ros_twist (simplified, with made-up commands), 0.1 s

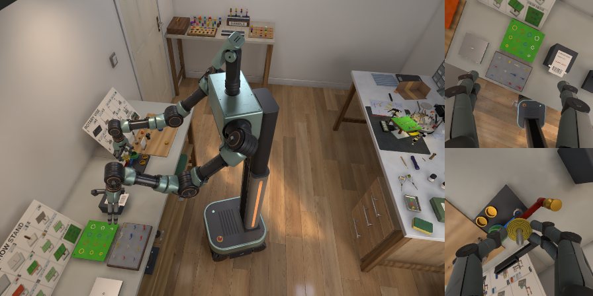R 646 -206 149, 3 1 -100, 88 48 3, 36, tips 0 -27 145, 12 26 146, -12 25 146. L 654 238 324, 29 0 -96, 0 -100 0, 126, tips 0 75 145, 12 -74 147, -12 -74 147. Base. Camera 324 923 1384, -16 -64 -75, -97 24 0

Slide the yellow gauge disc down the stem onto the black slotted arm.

right_twist: {linear: {x: 0.000, y: 0.000, z: 0.000}, angular: {x: 0.00, y: 0.00, z: 0.00}}
right_gripper: {position: 0.021}
right_thumb: {thumb_x: 0.000, thumb_y: -0.047, thumb_z: 0.013}
right_index: {index_x: 0.000, index_y: 0.040, index_z: 0.010}
right_middle: {middle_x: 0.000, middle_y: 0.033, middle_z: 0.009}
left_twist: {linear: {x: 0.000, y: 0.000, z: 0.000}, angular: {x: 0.00, y: 0.00, z: 0.00}}
left_gripper: {position: 0.126}
left_thumb: {thumb_x: 0.000, thumb_y: 0.000, thumb_z: 0.000}
left_index: {index_x: 0.000, index_y: 0.000, index_z: 0.000}
left_middle: {middle_x: 0.000, middle_y: 0.000, middle_z: 0.000}
cmd_vel: {linear: {x: 0.000, y: 0.000}, angular: {z: 0.00}}
